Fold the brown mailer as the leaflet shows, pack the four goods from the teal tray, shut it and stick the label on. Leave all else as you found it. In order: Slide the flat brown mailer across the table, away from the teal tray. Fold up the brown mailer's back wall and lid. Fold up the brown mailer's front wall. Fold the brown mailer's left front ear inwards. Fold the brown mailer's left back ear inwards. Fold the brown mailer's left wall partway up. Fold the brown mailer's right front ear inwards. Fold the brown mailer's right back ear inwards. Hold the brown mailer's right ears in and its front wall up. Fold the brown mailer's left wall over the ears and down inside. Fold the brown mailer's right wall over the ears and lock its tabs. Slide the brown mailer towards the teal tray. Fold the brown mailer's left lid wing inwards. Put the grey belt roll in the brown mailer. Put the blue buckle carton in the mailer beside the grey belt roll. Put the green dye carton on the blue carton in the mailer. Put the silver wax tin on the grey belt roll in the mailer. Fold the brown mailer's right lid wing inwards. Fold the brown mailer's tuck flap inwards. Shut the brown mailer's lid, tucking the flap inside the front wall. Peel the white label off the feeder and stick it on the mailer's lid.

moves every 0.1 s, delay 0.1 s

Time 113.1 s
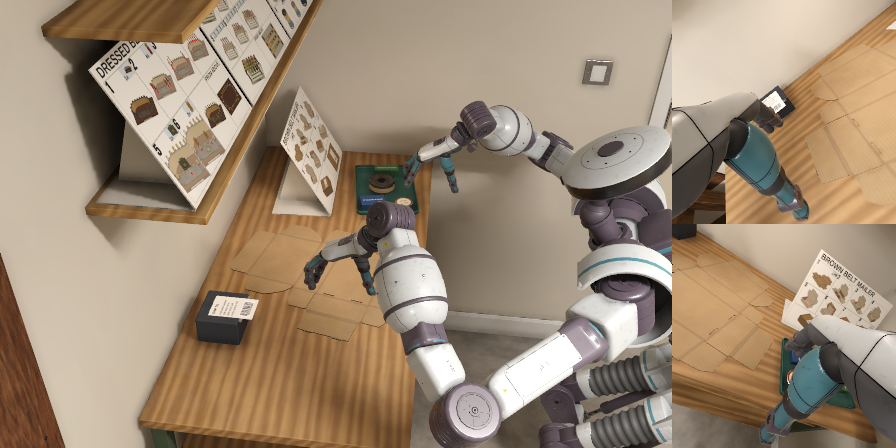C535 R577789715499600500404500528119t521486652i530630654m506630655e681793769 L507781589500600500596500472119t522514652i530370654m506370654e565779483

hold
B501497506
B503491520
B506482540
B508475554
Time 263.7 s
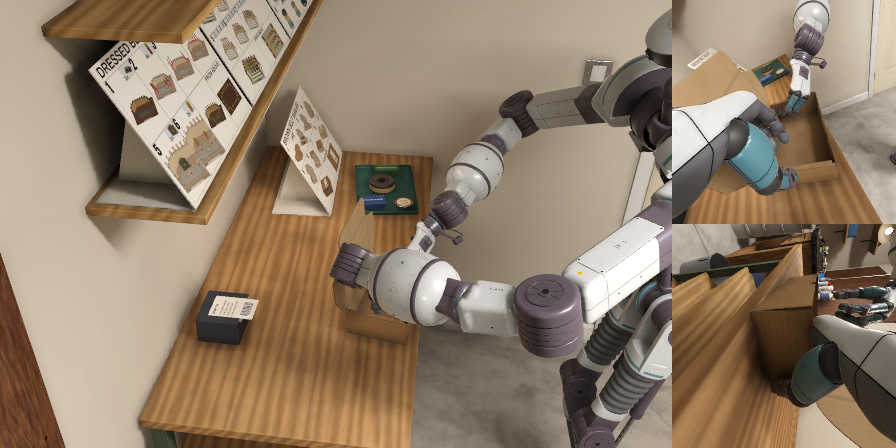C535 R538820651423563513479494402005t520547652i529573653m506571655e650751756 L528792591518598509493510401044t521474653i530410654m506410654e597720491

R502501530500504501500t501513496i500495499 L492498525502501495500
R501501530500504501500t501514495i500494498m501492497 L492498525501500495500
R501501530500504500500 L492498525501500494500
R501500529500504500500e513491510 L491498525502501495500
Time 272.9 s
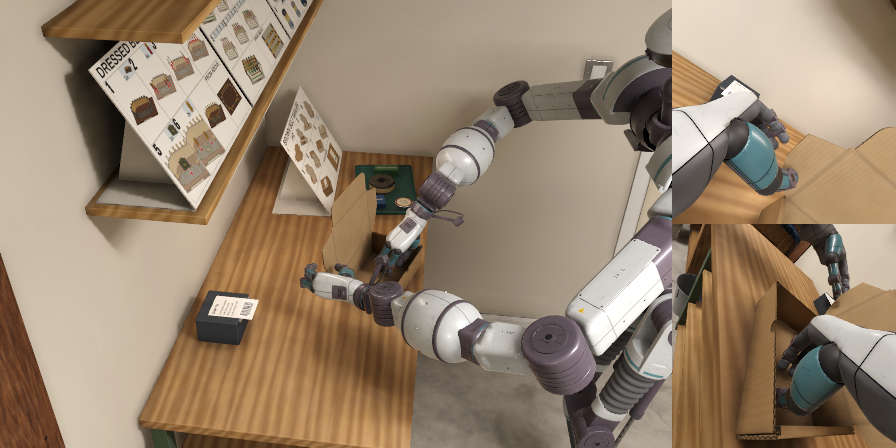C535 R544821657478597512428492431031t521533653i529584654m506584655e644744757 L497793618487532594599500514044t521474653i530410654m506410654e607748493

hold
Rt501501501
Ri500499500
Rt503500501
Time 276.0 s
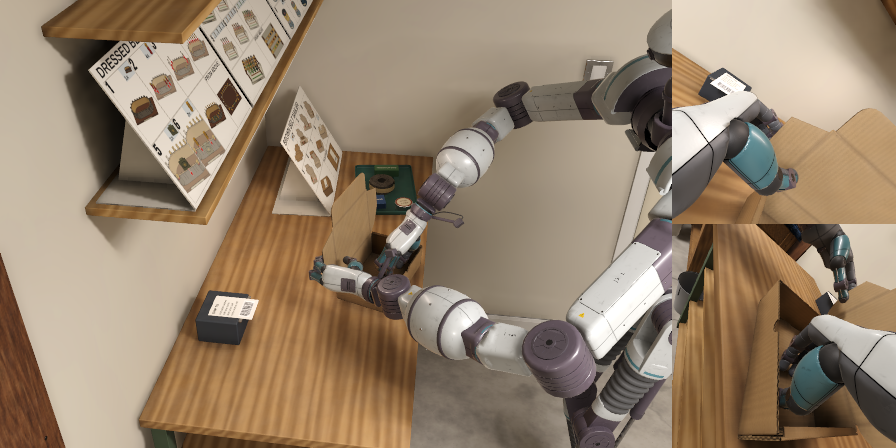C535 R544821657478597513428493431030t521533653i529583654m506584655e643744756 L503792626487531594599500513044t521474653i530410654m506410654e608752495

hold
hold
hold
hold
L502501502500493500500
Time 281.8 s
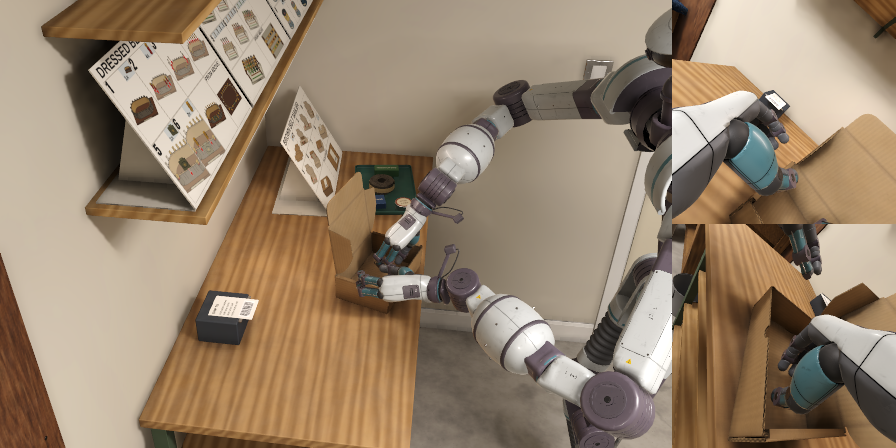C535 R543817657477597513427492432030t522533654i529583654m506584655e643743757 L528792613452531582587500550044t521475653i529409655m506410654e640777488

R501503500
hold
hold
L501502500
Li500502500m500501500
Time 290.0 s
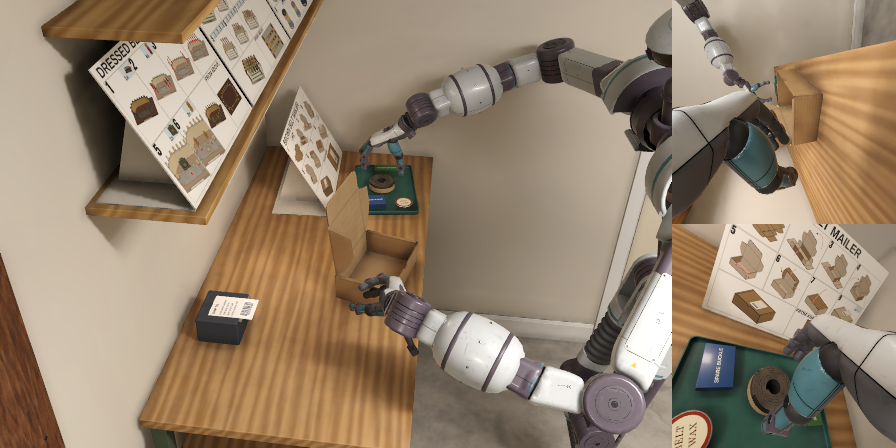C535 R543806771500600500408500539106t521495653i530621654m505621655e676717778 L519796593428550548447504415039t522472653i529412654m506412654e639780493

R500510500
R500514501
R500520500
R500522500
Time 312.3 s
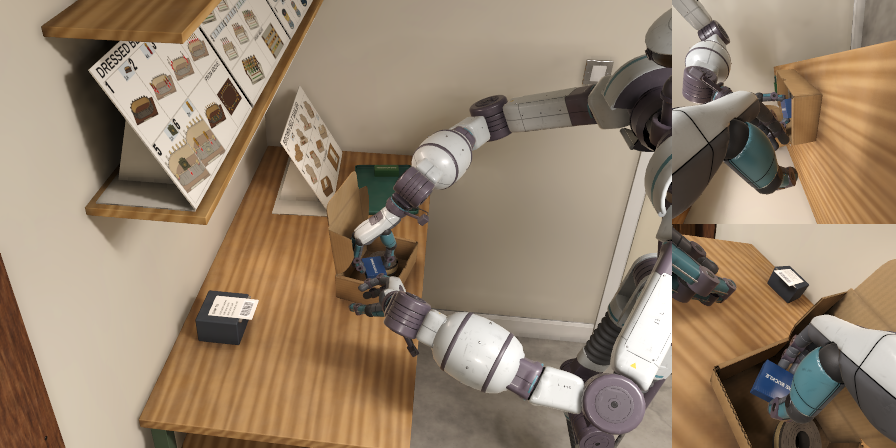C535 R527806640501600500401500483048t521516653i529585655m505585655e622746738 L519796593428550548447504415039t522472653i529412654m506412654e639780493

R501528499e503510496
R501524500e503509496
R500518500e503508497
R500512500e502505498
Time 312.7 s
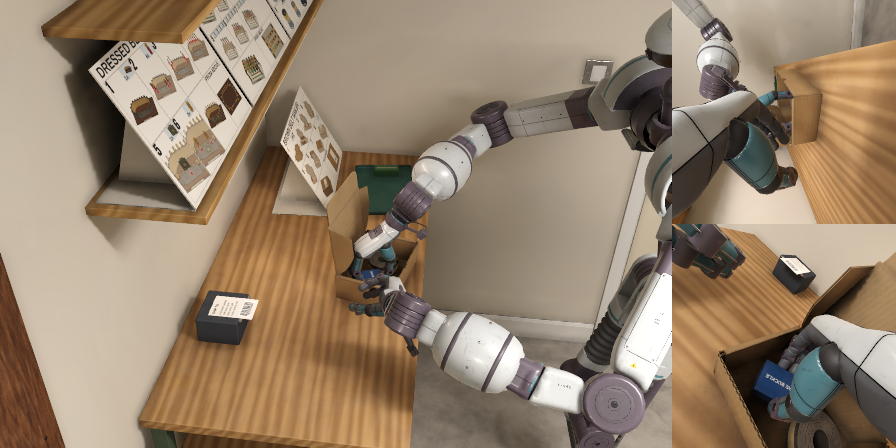C535 R527817640500600500401500483048t521516653i529585655m505585655e623751736 L519796593428550548447504415039t522472653i529412654m506412654e639780493

R501510500e501504498
R500505500
hold
hold
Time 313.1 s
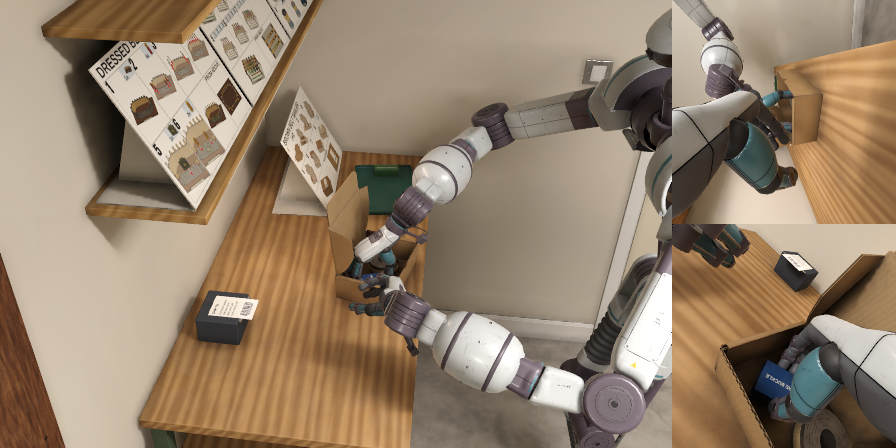C535 R527820640500600500401500483048t521516653i529585654m505585655e624751736 L519796593428550548447504415039t522472653i529412654m506412654e639780493

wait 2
Rt497490499i500507500m500507500
Rt497488499m500506499
Rt497488499i499506499m501506498
R500500500t499494500i500507500m500508500
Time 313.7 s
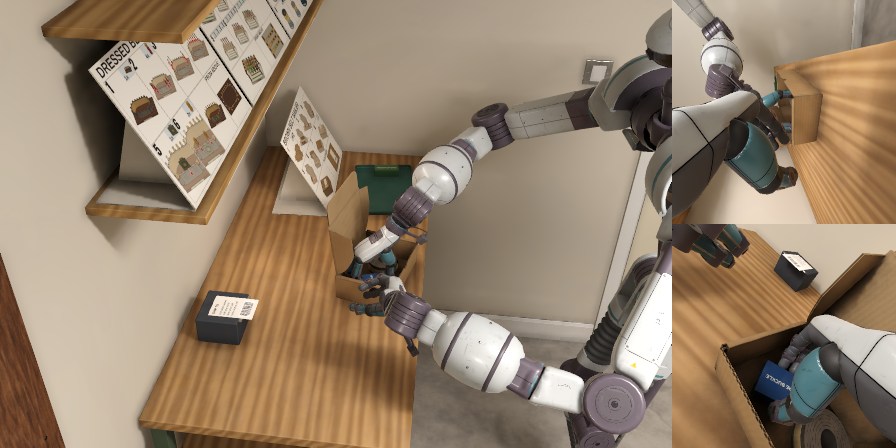C535 R527820640500600500401500483058t519511653i529589654m505589654e624752736 L519796593428550548447504415039t522472653i529412654m506412654e639780493

Rt500503500i500503500m500505501
Rt501508501i501501501
Rt501509500m500499500
Rt501507500m500499500
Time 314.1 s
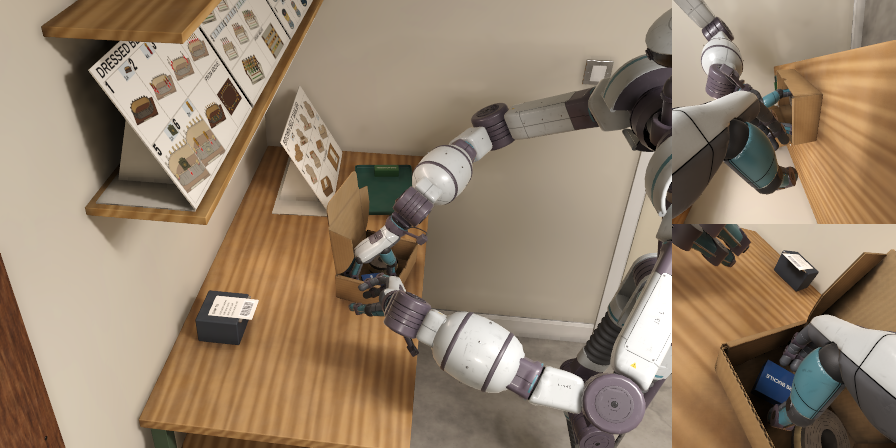C535 R527820640500600500401500483066t518508653i529594654m506596654e624752736 L519796593428550548447504415039t522472653i529412654m506412654e639780493

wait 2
Rt500502501
Rt501503501
hold
R500489500t502503501
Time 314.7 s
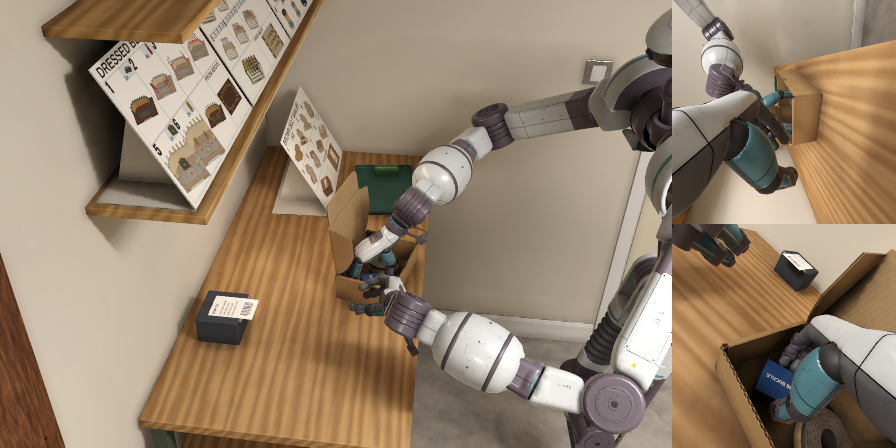C535 R527820640500600500401500483058t519516653i530593655m506595654e624752736 L519796593428550548447504415039t522472653i529412654m506412654e639780493

R499469500t502502500
R501454502t501500500
R507454505t499498499e498479512
R515464510e504481517
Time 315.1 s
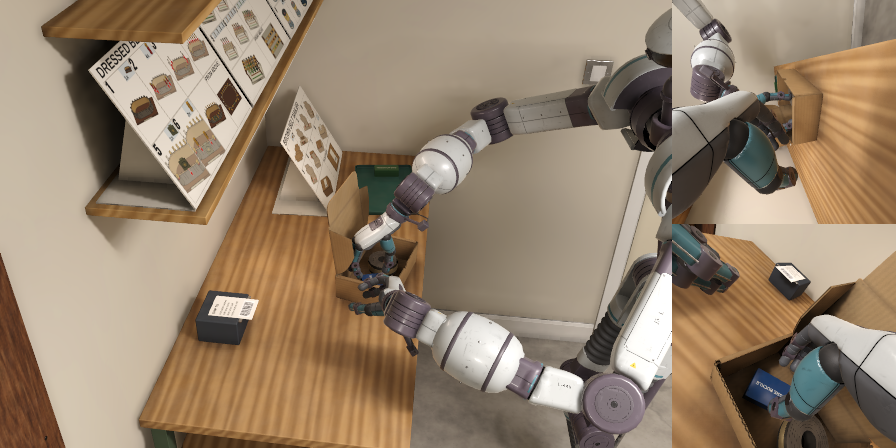C535 R528807640500600500401500483056t521517654i530593655m506595654e623748738 L519796593428550548447504415039t522472653i529412654m506412654e639780493

R521472516e512484522
R529482523e521487527
R536490528t499500500e529489531
R540495532e535489534
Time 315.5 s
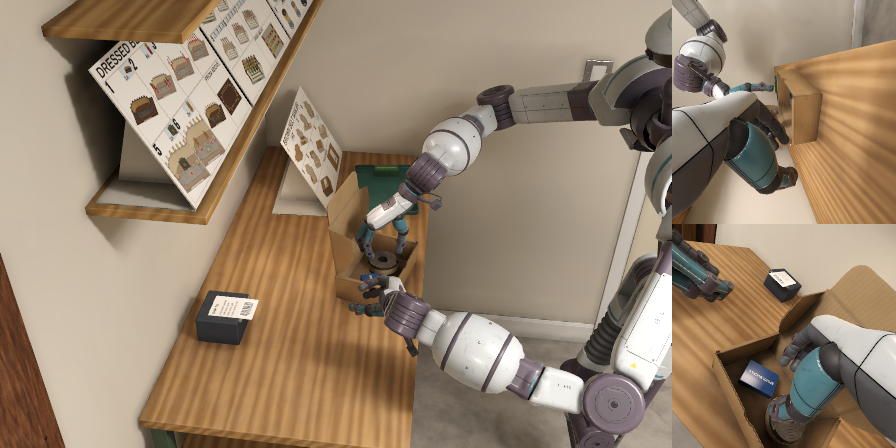C535 R537797647500600500401499483058t520516653i530593655m506595654e628741746 L519796593428550548447504415039t522472653i529412654m506412654e639780493

R539497535e538487534
R536497538e540483533
R532498541e542481532
R527499545e543478530
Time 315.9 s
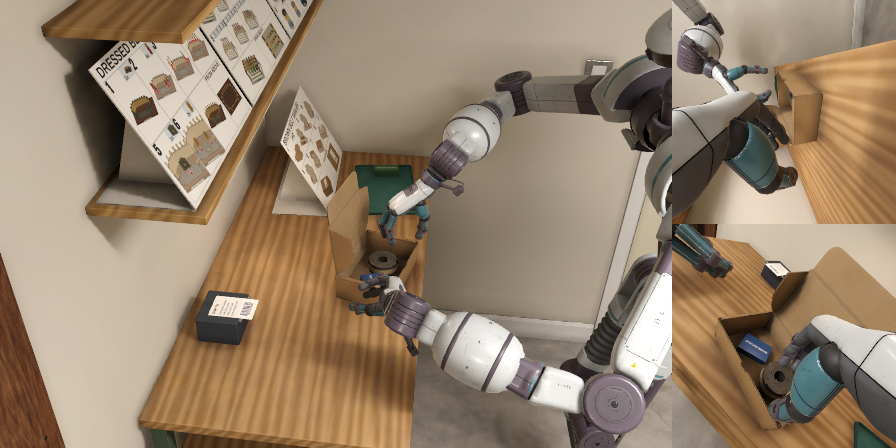C535 R554795664499600500401499483058t519516653i530593655m506595654e648734763 L519796593428550548447504415039t522472653i529412654m506412654e639780493

R524499547e543476528
R519498549500501499500e542475525
R515499550501501499500e539476522
R509501550501501500500e535477518
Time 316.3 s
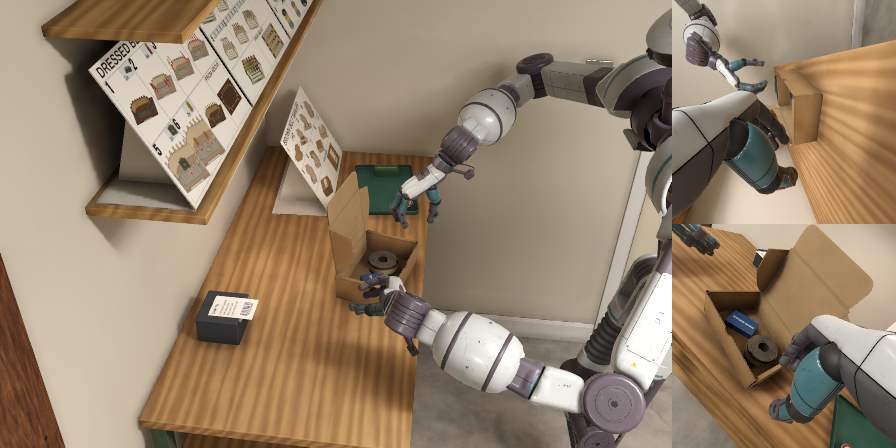C535 R562795681500600500401500484057t519516653i530593655m506595654e661727772 L519796593428550548447504415039t522472653i529412654m506412654e639780493

R502502551502501500500
R497502551502502500500
R493502552503502500500
R493504552503502500500
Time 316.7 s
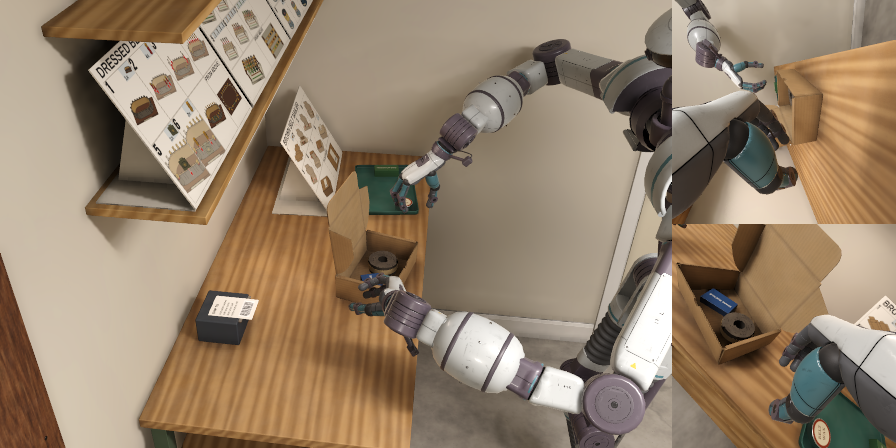C535 R563796701499600503401500485058t519516653i530593655m506595654e674718778 L519796593428550548447504415039t522472653i529412654m506412654e639780493

R492503553503502500500
R492503552503502500500
R491502552503502500500
R492503552503503500500
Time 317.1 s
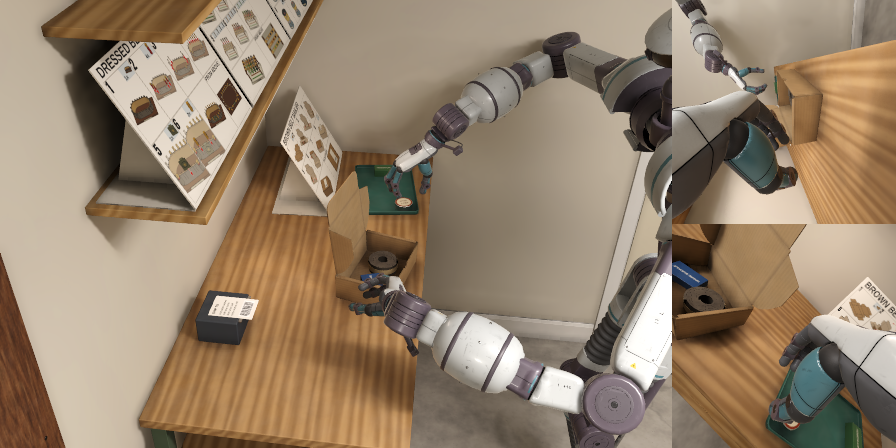C535 R560797723500600507401501488057t519516653i530593655m506595654e681713780 L519796593428550548447504415039t522472653i529412654m506412654e639781493

R492503552503503501500
R492503552503502501500
R492503552503502500500
R492503552503502500500
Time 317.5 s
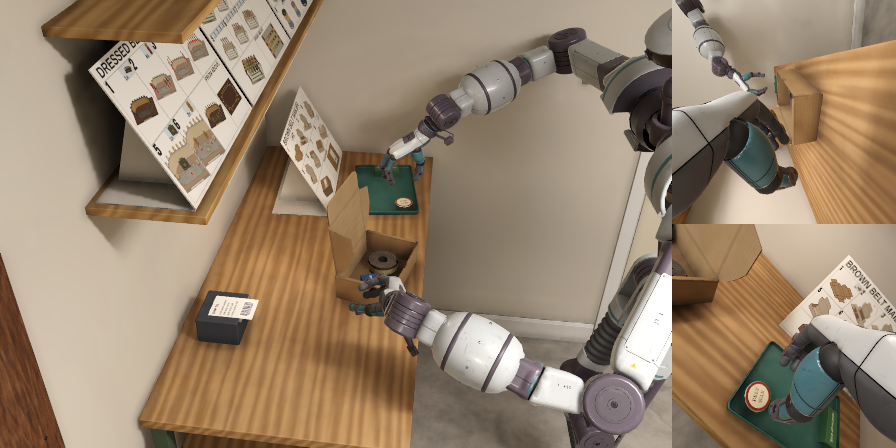C535 R556798744499599511400500491057t519516653i530593655m506595654e685710781 L519796593428550548447504415039t522472653i529412654m506412654e639781493

R492504552504502501500e502494501
R492503552504502501500
R492502552503502501500
R492503552503502500500
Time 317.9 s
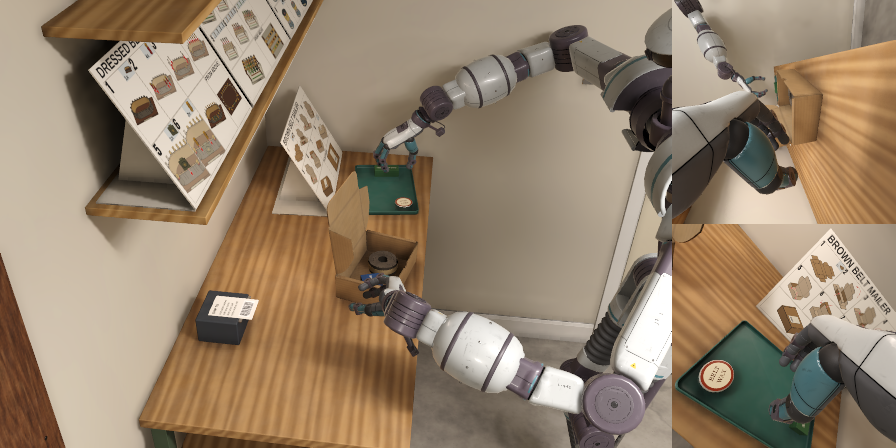C535 R553799766499599515400500494057t519516653i530593655m506595654e686709781 L519796593428550548447504415039t522472653i529412654m506412654e639780493

R492503552503503500500
R492503551504503501500
R492503552504502501500
R493502540
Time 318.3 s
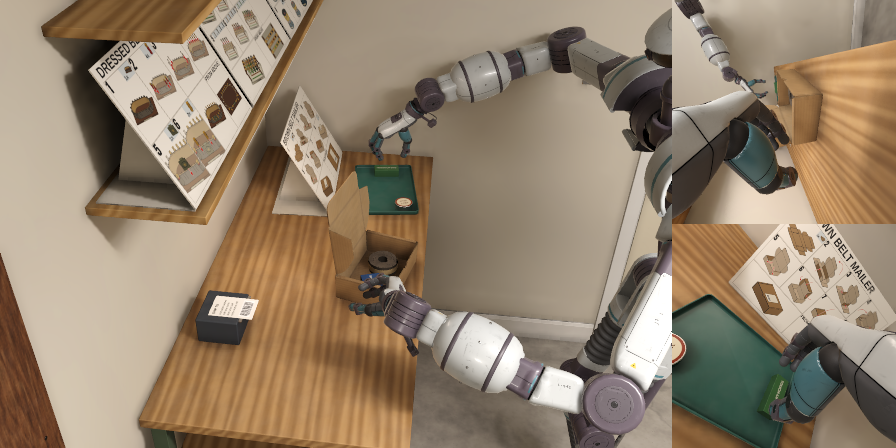C535 R550800787500598519400500497057t519516653i530593655m506595654e684710781 L519796593428550548447504415039t522472653i529412654m506412654e639780493

R496500521502501500500
R499500505
hold
hold
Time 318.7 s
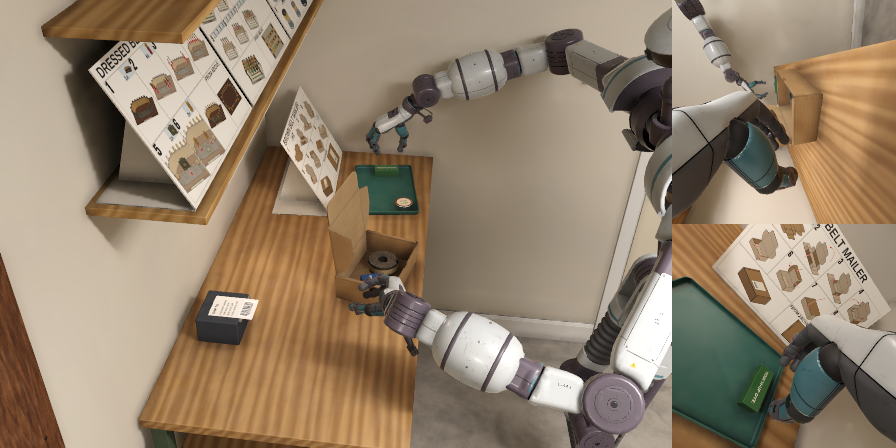C535 R549801795500598521400500498057t519516653i530593655m506595654e682711781 L519796593428550548447504415039t522472653i529412654m506412654e639780493

hold
hold
R500503500t503501500i500507500m500505500
R500505500t503497500i500510500m500509500
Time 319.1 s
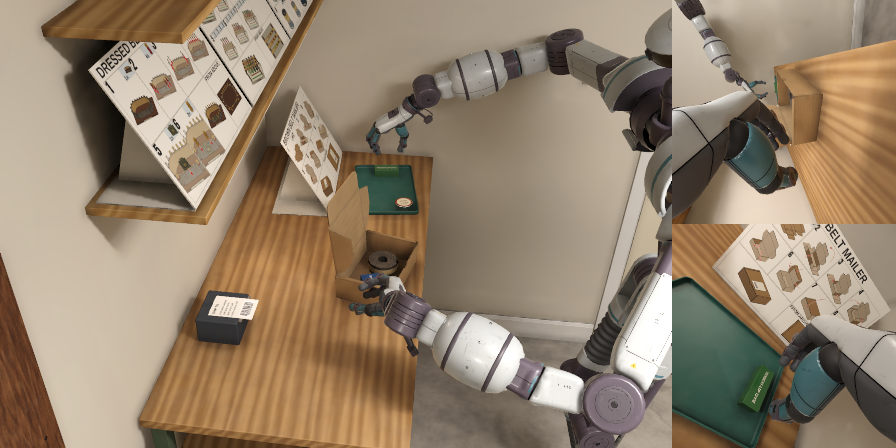C535 R549801795500598521400500498058t519516653i530593655m506595654e682711780 L519796593428550548447504415039t522472653i529412654m506412654e639781493

R500506499t502494500i500512500m500511500
R500505499500501500500t500490500i500512500m500511500
R500505499t500489500i500511499m500511500
R499506500t500489500i500511499m500511500
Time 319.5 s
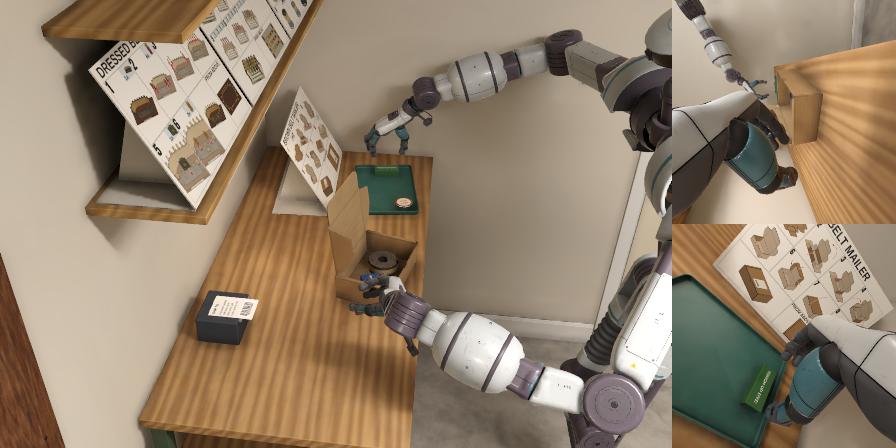C535 R549803795500598521400500499079t521508653i530608655m506608654e682712780 L519796593428550548447504415039t522472653i529412654m506412654e639781493

R499506500t500489500i500511500m500511500
R499506499t500492500m500508500
R500505499500501500500t500495500i500504500
R500505499
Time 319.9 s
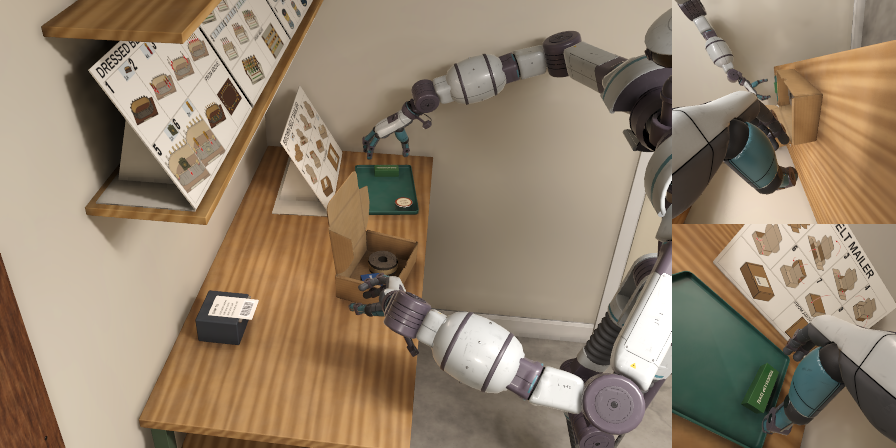C535 R548805795500598521400500499104t521496653i530621655m506620654e681713780 L519796593428550548447504415039t522472653i529412654m506412654e639781493

R500505500
R499506500
R499506500
R500507500
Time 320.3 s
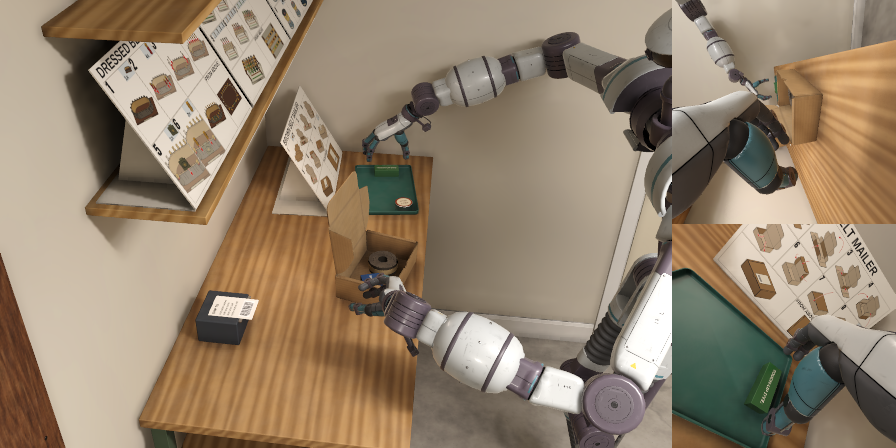C535 R548808795500598521400500500106t521495653i530621654m505621654e680714780 L519796593428550548447504415039t522472653i529412654m506412654e639780493

R500511500500501500500
R500516500
R500520499
R500521499
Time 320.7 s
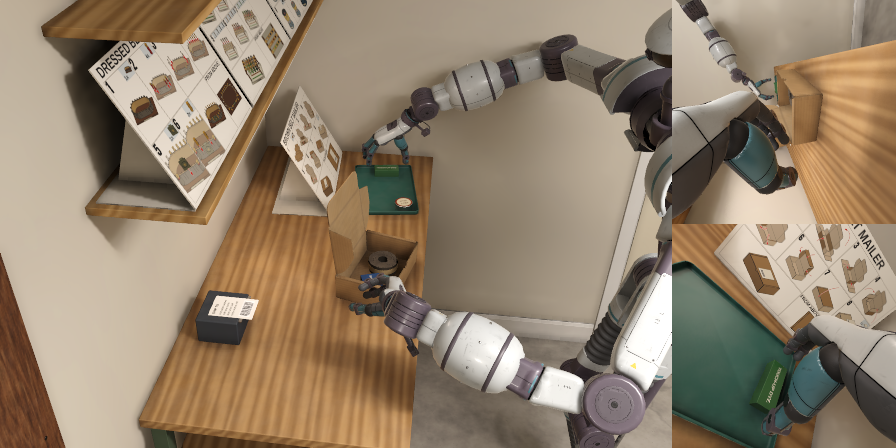C535 R548813795501598521400501501106t521495653i530621654m505621654e679715779 L519796593428550548447504415039t522472653i529412654m506412654e639780493

R500518500e495504498
R500513501e496501498
R500506500
hold
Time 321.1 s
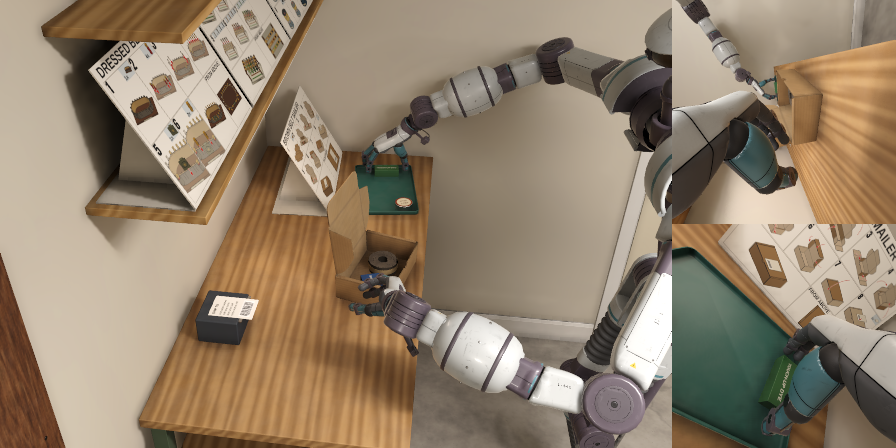C535 R548819795500598521400500501106t521495653i530621654m505621654e677717778 L519796593428550548447504415039t522472653i529412654m506412654e639780493

hold
hold
hold
hold
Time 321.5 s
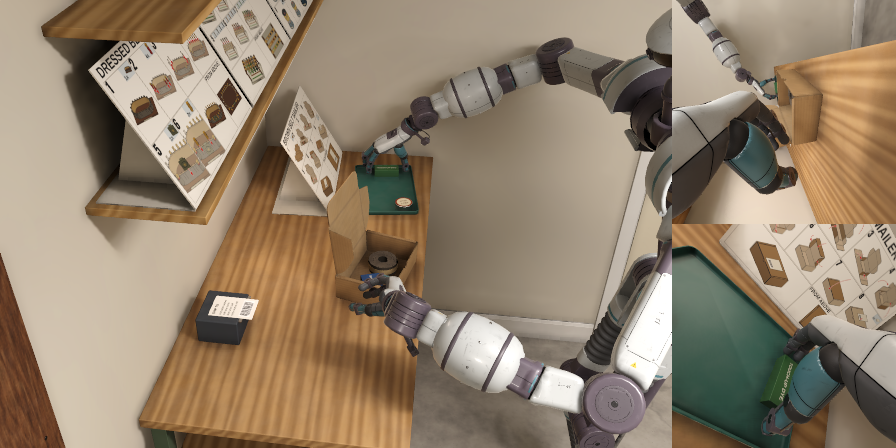C535 R548819795501598521400500501106t521495653i530621654m505621654e677718778 L519796593428550548447504415039t522472653i529412654m506412654e639780493

Rt500502500i500497500m500498500
Rt500505500i500494500m500495500
Rt500505500i500494500m500495500
Rt500505500i500494500m500495500
Rt500505500i500494500m500495500
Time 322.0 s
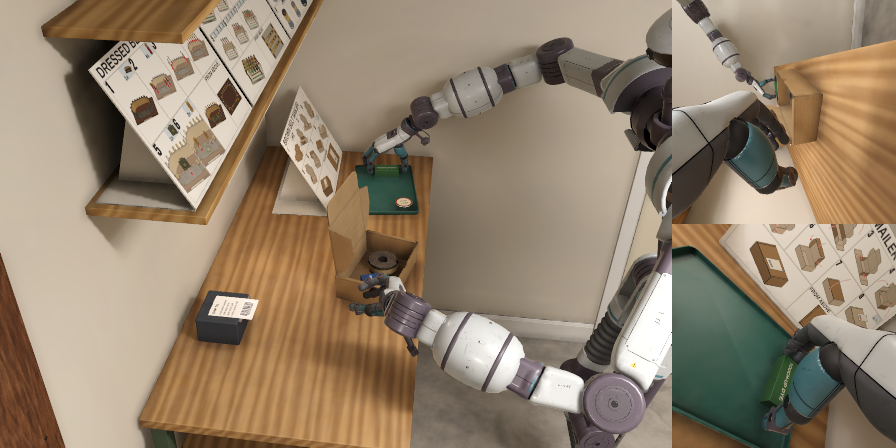C535 R548819795501598521400500501096t521499653i530615654m506617654e677718778 L519796593428550548447504415039t522472653i529412654m506412654e639780493

Rt500505500i500494500m500495500
Rt500505500i500494500m500495500
Rt500505500i500494500m500495500
Rt500505500i500494500m500495500
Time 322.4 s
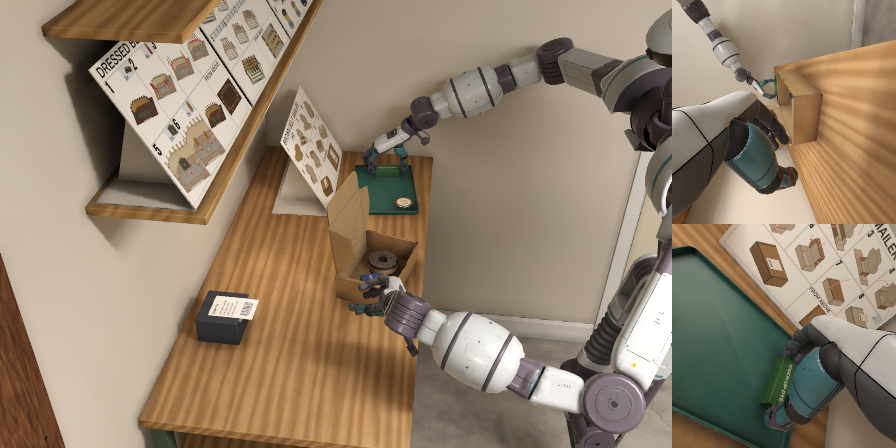C535 R548819795501598521400500501083t521505653i530608654m506610654e677718778 L519796593428550548447504415039t522472653i529412654m506412654e639780493

Rt500499500i500499500m500495500
Rt500499500m500495500
Rt500509500i500494500m500498500
Rt501521500i500488500m500497500
Rt501528498i500484499m500494499
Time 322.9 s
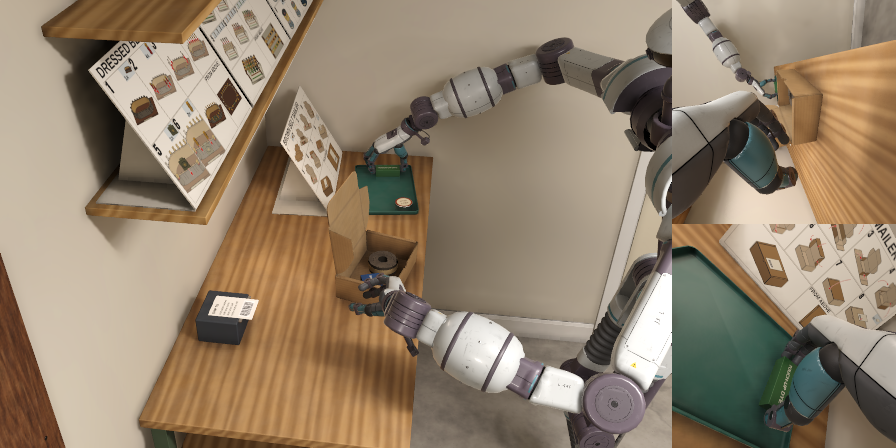C535 R548819795501598521400500501081t521504653i530606654m506606655e677718778 L519796593428550548447504415039t522472653i529412654m506412654e639780493

Rt501526499
Rt501526498i500482499m500491499
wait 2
R500490500
R500478500
